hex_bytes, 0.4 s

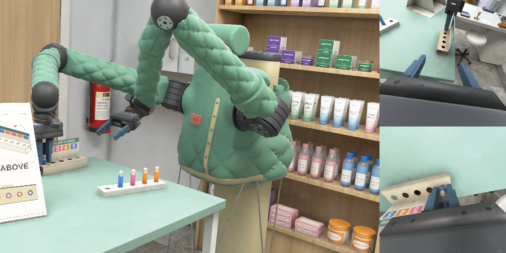R -437 419 1420, 0 100 0, -61 0 -79, 22. L -271 368 1631, -54 46 -71, -79 1 61, 80. Camera 467, 2 19 98, 100 -8 0

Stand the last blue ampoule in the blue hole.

8F77C8545800800800CD68017FD801800800800455
